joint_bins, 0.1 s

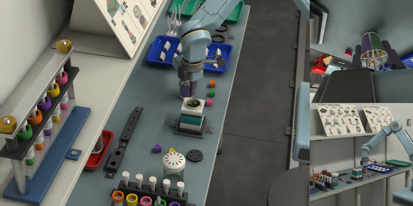R joints 7 35 39 107 -44 55 -16, 513 170 39, 0 0 -100, 74 -67 0, 44. Torso joints 400. Camera 310 1399 1001, 19 -75 -63, -97 -25 0

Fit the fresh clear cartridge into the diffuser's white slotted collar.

126 123 128 123 132 137 133 121 128
